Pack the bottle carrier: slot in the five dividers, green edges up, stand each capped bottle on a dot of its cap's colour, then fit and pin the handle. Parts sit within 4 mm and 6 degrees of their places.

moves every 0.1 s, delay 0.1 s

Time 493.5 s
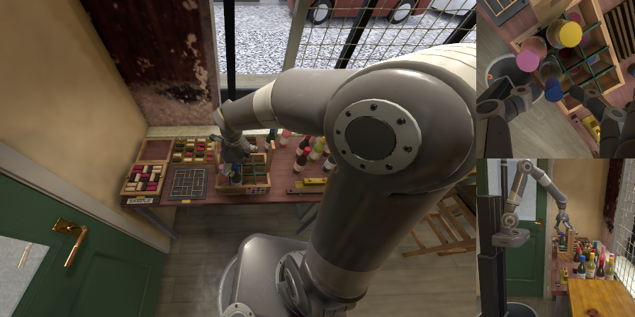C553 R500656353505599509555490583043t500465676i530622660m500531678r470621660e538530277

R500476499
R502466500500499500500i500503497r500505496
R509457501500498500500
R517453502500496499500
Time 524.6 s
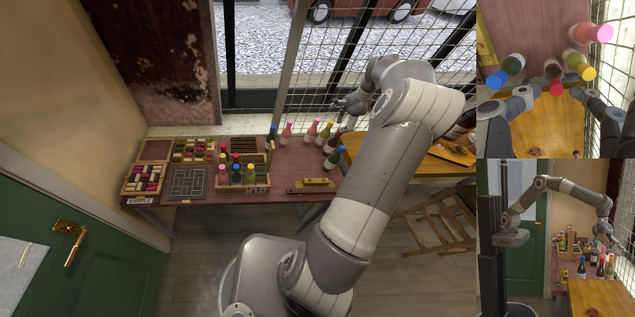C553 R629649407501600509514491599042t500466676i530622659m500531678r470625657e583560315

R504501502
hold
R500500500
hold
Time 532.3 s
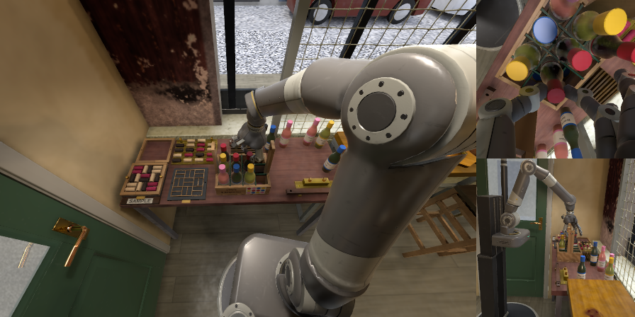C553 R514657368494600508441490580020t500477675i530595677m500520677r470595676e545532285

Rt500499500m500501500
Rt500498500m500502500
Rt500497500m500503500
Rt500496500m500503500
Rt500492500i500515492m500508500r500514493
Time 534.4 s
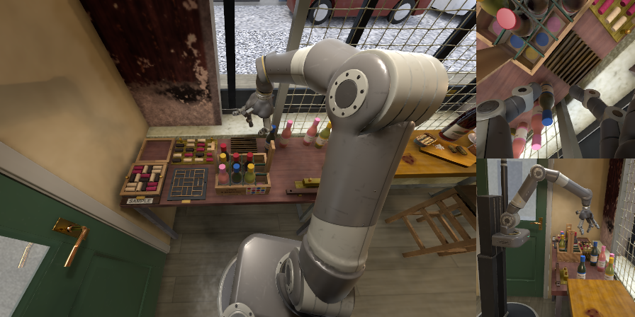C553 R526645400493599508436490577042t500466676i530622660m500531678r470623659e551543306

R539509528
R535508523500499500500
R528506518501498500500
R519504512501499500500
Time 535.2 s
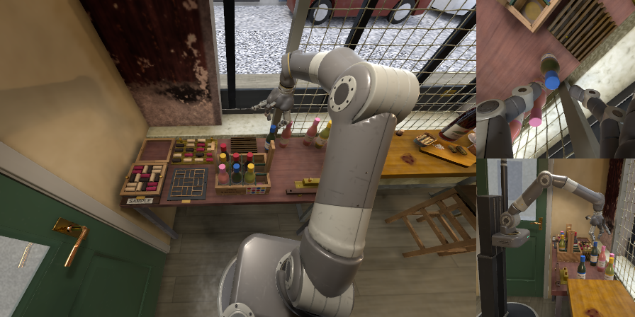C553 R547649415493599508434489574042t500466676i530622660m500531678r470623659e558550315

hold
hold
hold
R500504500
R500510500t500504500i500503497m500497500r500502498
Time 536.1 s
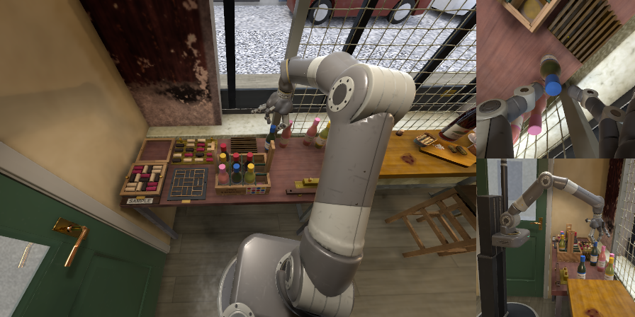C553 R547657414493599508434490575034t500470676i530621660m500528678r470621660e559552317

R500505500t500504500m500496500
Rt500504500m500496500
Rt500499500m500496500
Rm500496500
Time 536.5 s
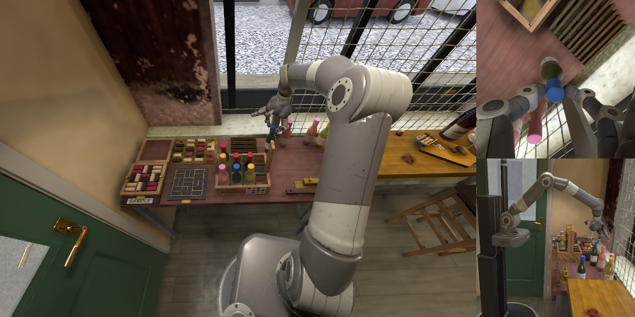C553 R547659414493599508434489575026t500473676i530621660m500522678r470621660e559553318

Rt500506498i500503497m500491497
Rt500522492i500500499m500472487r500499500
R500499500t500534485i500497503m500456474r500496503
R501493500t500535483i500494505m500452469r500493505
R500486499t500535483i500494505m500450469r500495504
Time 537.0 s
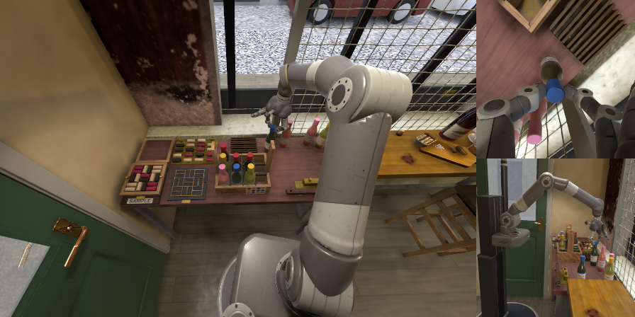C553 R547659414493599508434490575021t500476675i530617664m500520677r470615665e559552317

R496475495500501500500i500493505r500497502
R490465491500503500500r500499501
R482458484500505500500i500496503
R477456477500507500500i500496503r500497502
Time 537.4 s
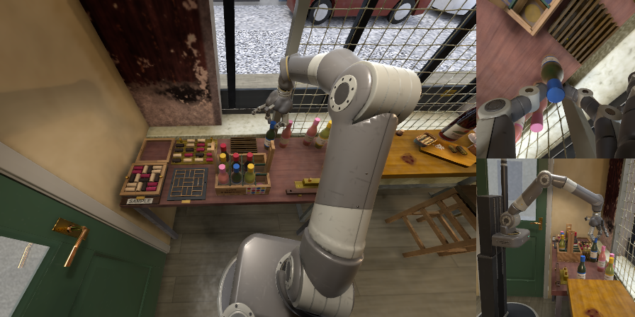C553 R544647412493599508437489577020t500477675i530610669m500520677r470610669e556546310

R474457473500508500500r500498501
R474459471499508500500i500499500
R475461470499508500500r500498501
R476462468499509500500r500496502
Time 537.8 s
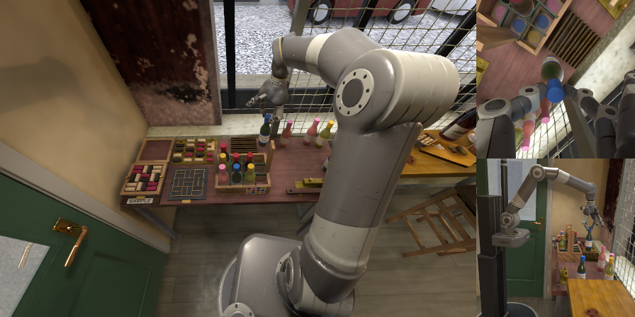C553 R532629400494599509446489584020t500477675i530605672m500520677r470607671e550537296

R479462465499509500500
R483462463499509500500r500496502
R491464460499509500500r500496502
R499468458499509500500
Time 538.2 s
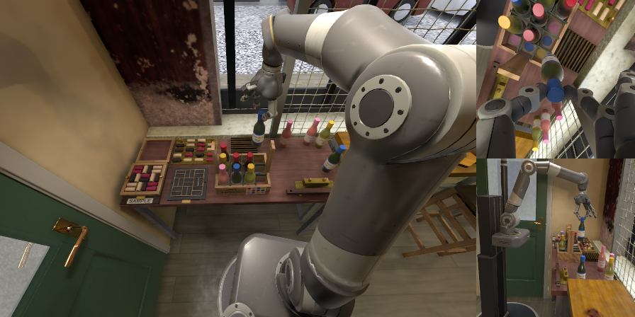C553 R524612384496599510458489590020t500477675i530602674m500520677r470602673e546530278

R508479462499509500500r500496502
R515493471499508500500
R514513483499505500500
R509529492499502500500r500497501
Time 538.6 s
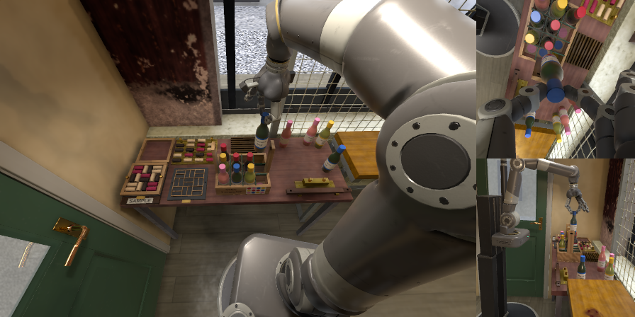C553 R527606370497599511470489595020t500477675i530602674m500520677r470598675e544527264

R504538497
R501541499
R500540500r500498500
R500536500
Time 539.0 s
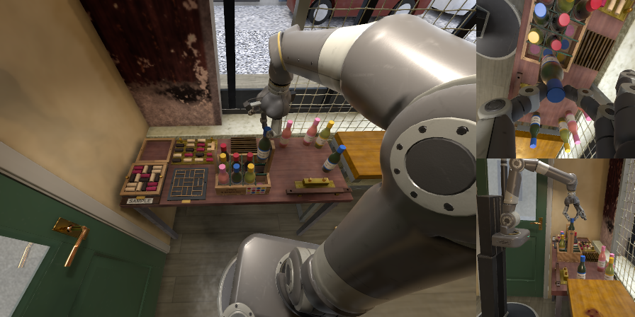C553 R529623368497599510471490595020t500477675i530602674m500520677r470596676e545528268

R500526500
R500515499
R501506499
hold
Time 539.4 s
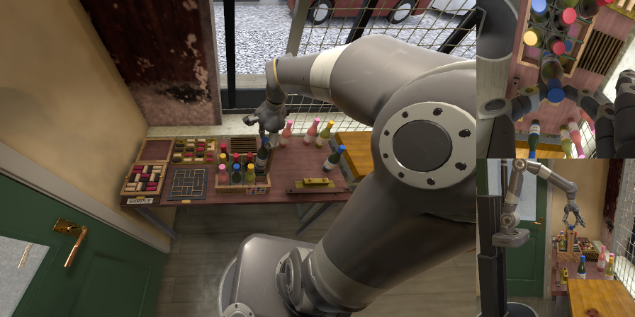C553 R529634368497599510471490595020t500477675i530602674m500520677r470594676e545528271

hold
hold
R500502498
R500507498
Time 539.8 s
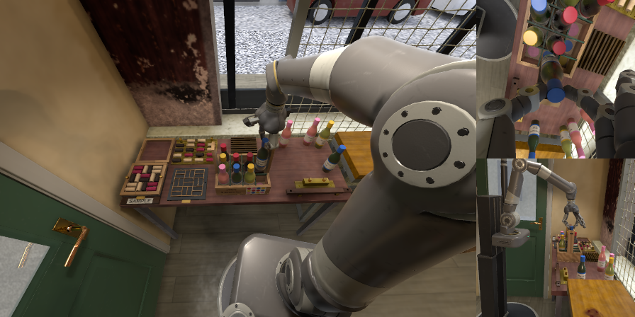C553 R529634368497599510471490595020t500477675i530602674m500520677r470594676e545528270

R500512498
R500515499
R500518500
R500520500
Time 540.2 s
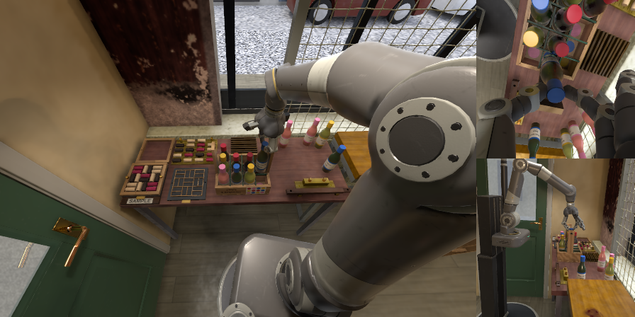C553 R529641367497599510471490595020t500477675i530602674m500520677r470594676e546529273

R500524499
R500525500
R501523499
R501517500
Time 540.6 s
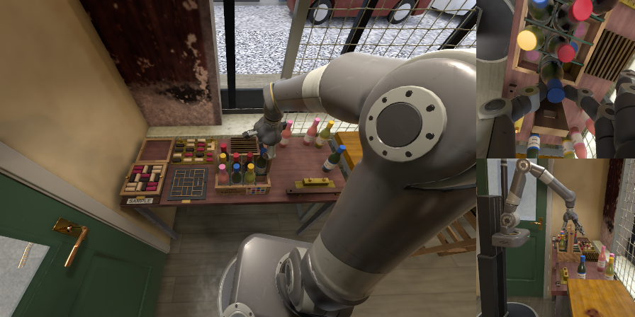C553 R529652367497599510471490595020t500477675i530602674m500520677r470594676e546530279

R500511499
R500508499t500526488i500505497m500460479
Rt500509497i500502499m500485495
R500499500t500499500i500501500m500501500
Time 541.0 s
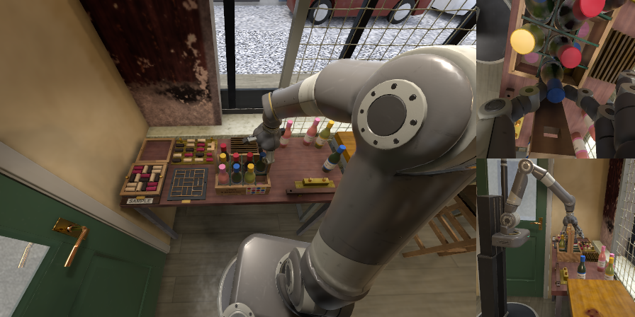C553 R529657367497599510471490595021t500477675i530602674m500520677r470594676e546531281

Rt500498500i500499500m500502500
Rt500497500m500502500
Rt500496500i500497502m500503500
Rt500492500i500510494m500508500r500513493
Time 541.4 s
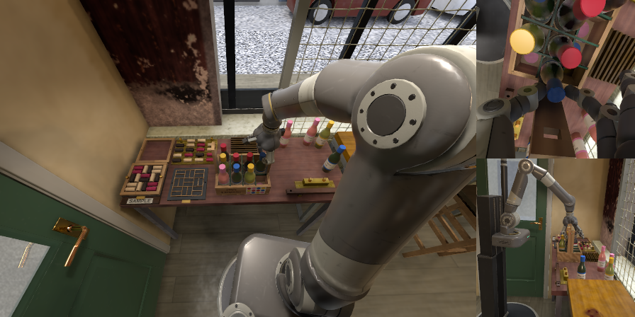C553 R529657367497599510471490595027t500473675i530601674m500524678r470594676e546531281

Rt500494500i500515490r500522488
Ri500515489
R500499500i500508494r500513492
R500495500i500505496r500511492
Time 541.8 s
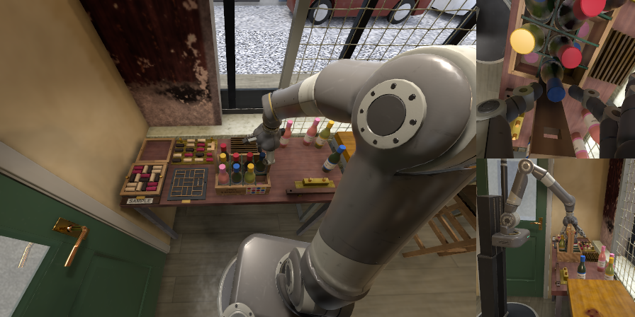C553 R529657367497599510471490595040t500467675i530614666m500531678r470614665e546531281

R500488500i500505496
R500477500i500505496r500505495
R500466500i500505496r500502498
R500457499i500505496r500502498
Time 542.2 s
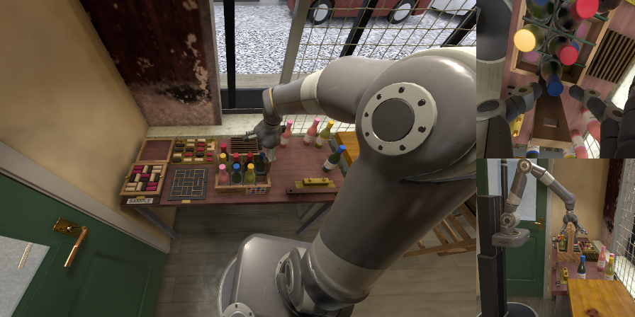C553 R529649367497599510471489595041t500467675i530618663m500531678r470622659e546529275

R501453501i500505495r500503497
R506457508500496500500i500505496r500504496
R512467517499491500500i500505496r500504496
R521484529499484500500r500503497
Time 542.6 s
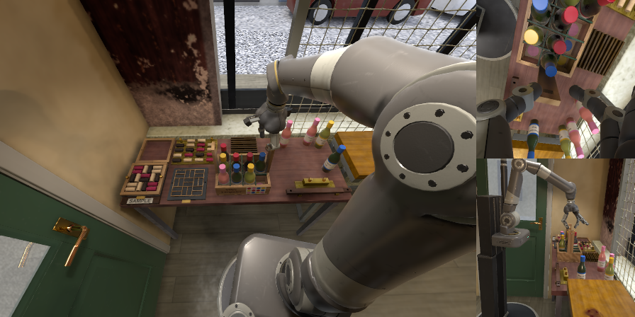C553 R531630370497599511466489594041t500467675i530621661m500531678r470621660e546528271

R527499539499479500500i500503497
R530510542500477500500
R530516542500477500500e520516543
R530518540500477500500r500503497
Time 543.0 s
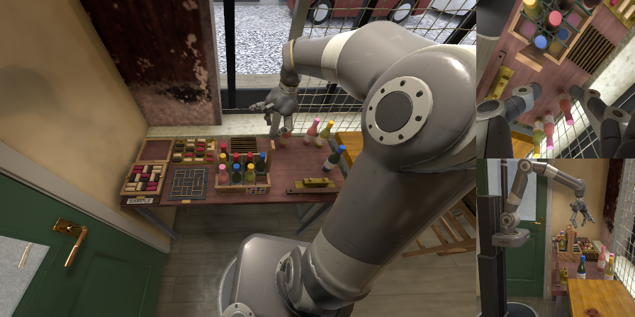C553 R542630386494599508439490578041t500467675i530625657m500531678r470620661e552534288

R530520540501477500500
R528521540501478500500
R528521540501478500500r500503497
R528521540501478500500
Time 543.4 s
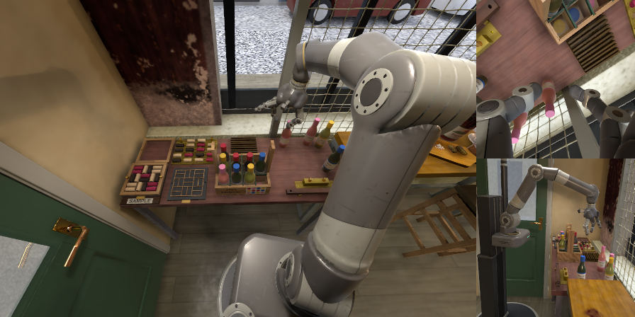C553 R555638404491599505415490552041t500467675i530625657m500531678r470619662e562545308

R528520539501478500500r500503497
R524518534501480500500r500507494
R520515528501484500500
R514510520501489499500r500508493
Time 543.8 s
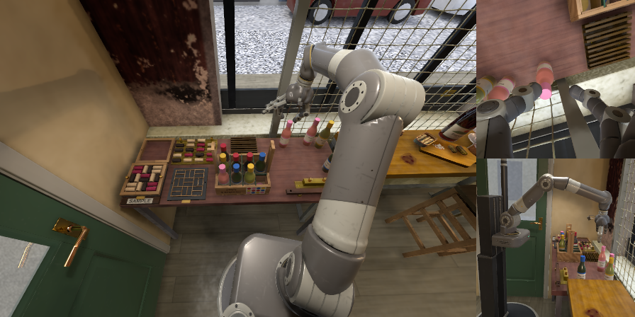C553 R567647420489599501403489523041t500467675i530625657m500531678r470620661e569561323

R508506512501494499500r500503497
R503502505
R501500501501499500500
hold
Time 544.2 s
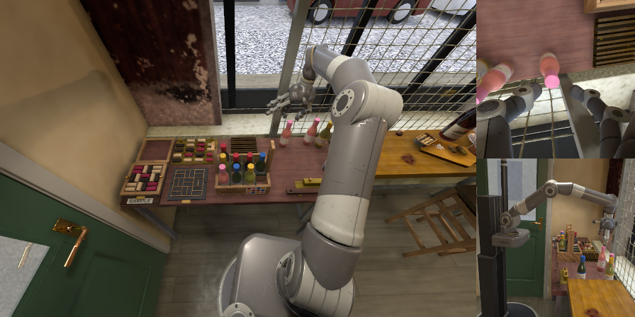C553 R570649424490599501402490515041t500467675i530625657m500531678r470625657e570565326

hold
R500503499
R501508498t500503500m500497500
R501515498t500504500m500496500
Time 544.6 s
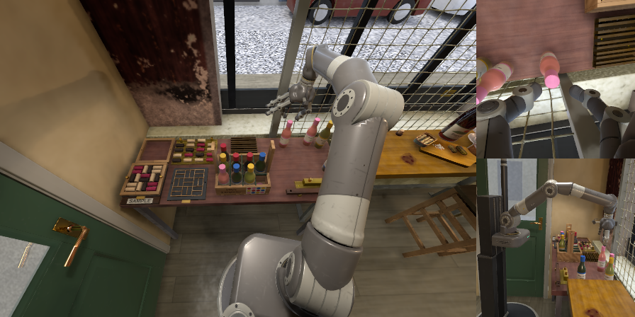C553 R570651424490599501402489514041t500467675i530625657m500531678r470625657e570565326

R501520499m500496500
R500518499t500504500m500496500
R500511500t500504500m500496500
R500505499t500504501m500496501
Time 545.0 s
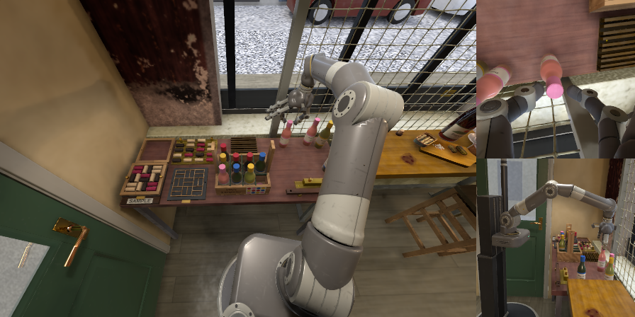C553 R570658424489599501402489514032t500471675i530625657m500526678r470625657e571566327

Rt500504501m500496501
Rt500504500m500495500
Rt500499500m500494500
Rt500507498i500499501m500489496r500499501
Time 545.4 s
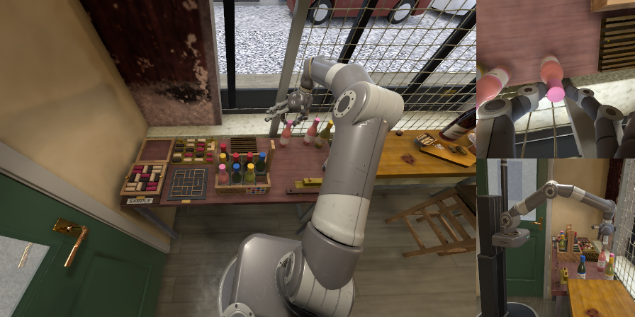C553 R570659424489599502402489514025t500474676i530625657m500522679r470625657e571566327

Rt500521492i500494505m500470486r500494505
R500499500t500534484i500493506m500454472r500493506
R500495500t500537481i500492506m500450467r500492506
R500488500t500537481i500492506m500449467r500492506
R495479497500501500500i500492506r500492506
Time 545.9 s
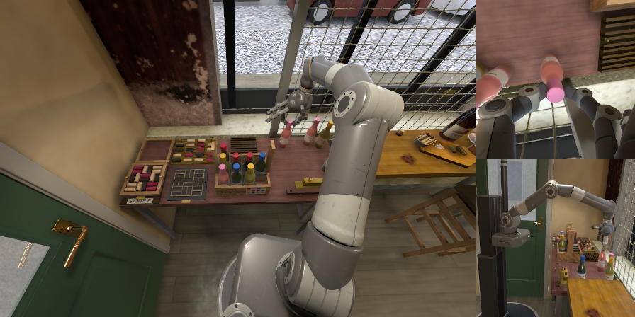C553 R570658423489599501402489514020t500477675i530617663m500520678r470617663e571566326

R488474493500503500500i500492505r500492505
R477471486500504500500i500492505r500492505
R468473480500505500500i500492505r500492505
R461476477500507500500i500492505r500492505
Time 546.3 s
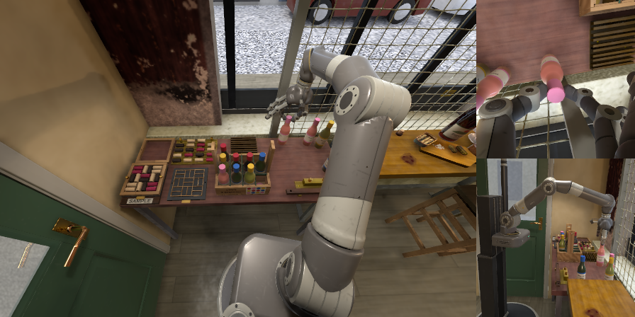C553 R563647419490599502402489519020t500477675i530607670m500520678r470607670e566556319

R459479476499507500500i500492505r500492505
R459482476499507500500i500493504r500493503
R459483475500507500500
R459483475500507500500
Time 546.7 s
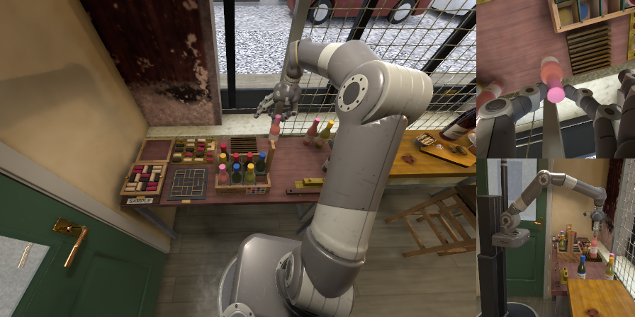C553 R545639409490599503405490530020t500477675i530598675m500520678r470597675e558546309

R458484475499507501500i500499500r500498501
R459485475499507501500
R459485475500507500500
R458485475500507500500i500498500
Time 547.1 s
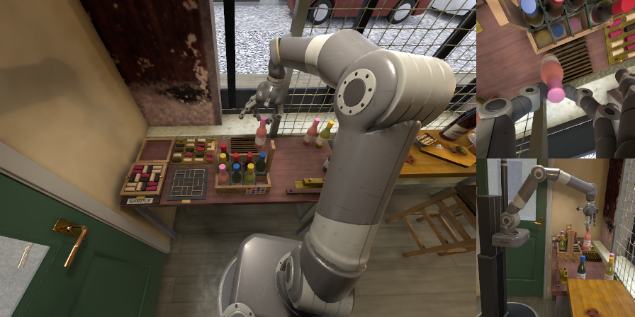C553 R526632398490599505409489540020t500477675i530596676m500520678r470595676e550539299

R458487475499507500500
R458491476499507500500
R461496477500507500500
R468504481500506501500
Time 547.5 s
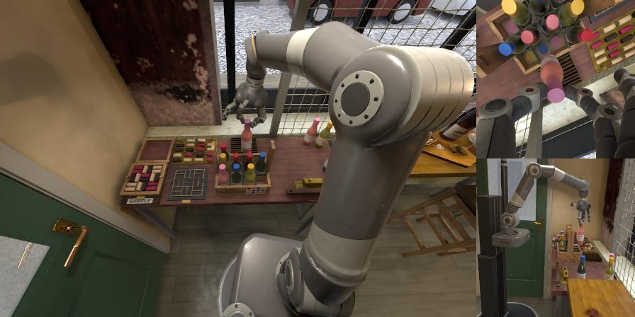C553 R507628387492599505414490550020t500477675i530594676m500520678r470595676e544535292

R478512486500504501500
R490514493
R497510498
R500505499
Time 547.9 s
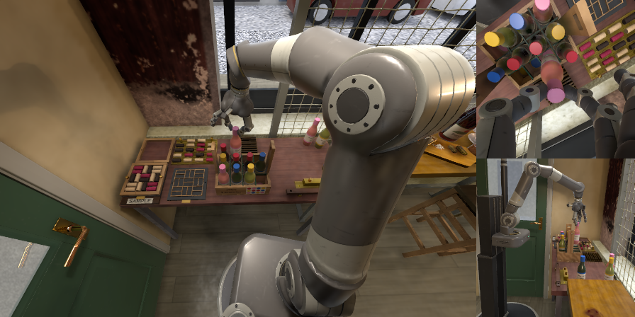C553 R499633382491599506417489555020t500477675i530594676m500520678r470595676e543535291

hold
hold
R500498500
R500499500
R501503499
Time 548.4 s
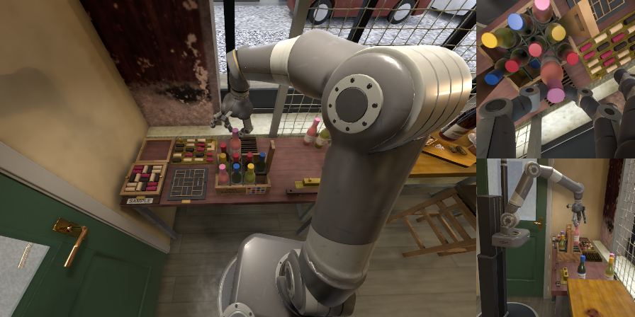C553 R499634382491599506417489554020t500477675i530594676m500520678r470595676e543535291

R501507499
R501512499
R501515499
R501518499
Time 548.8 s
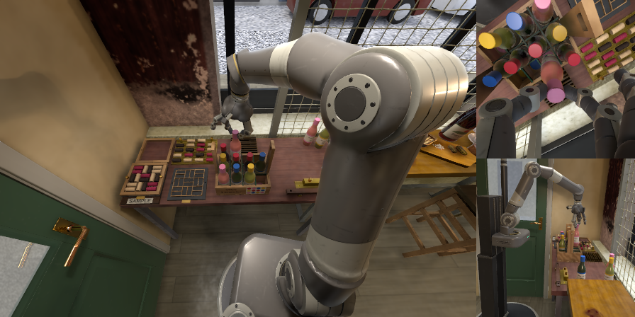C553 R499639382491599506417489554020t500477675i530594676m500520678r470595676e543535293

R501520500
R500524500
R500526500
R501523499
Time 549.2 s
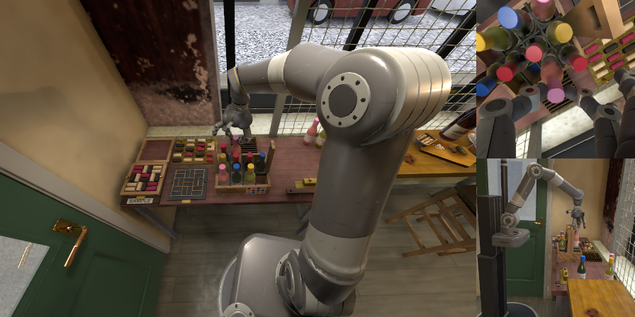C553 R499649382491599506417489554020t500477675i530594676m500520678r470595676e542538297

R501517500
R500512500
R500508499t500528487m500459478
R500503500t500510497m500485495
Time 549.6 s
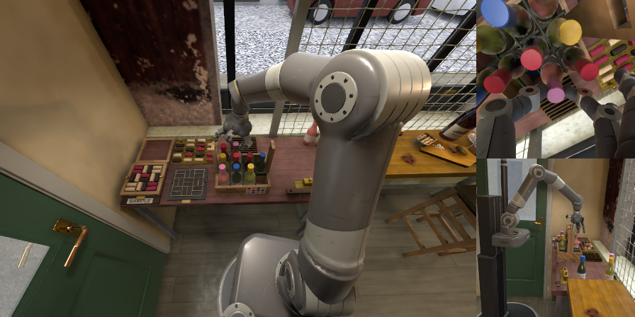C553 R499657382491599506417489555020t500477675i530594676m500520678r470595676e542539300

Rt500499500m500500501
R501500500t500498500m500501500
Rt500497500m500502500
Rt500496500m500503499
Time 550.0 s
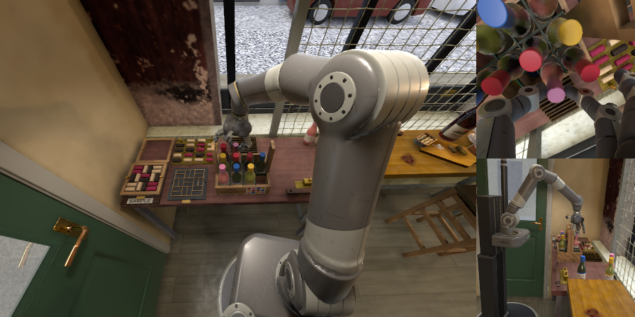C553 R499657382491599506417489554025t500475676i530594676m500523679r470595676e542539300

Rt500490500i500514493m500509499r500515492
R500500500t500493500i500517491m500510499r500517491
Ri500520488m500506500r500519488
R500499500i500514490m500502500r500516489
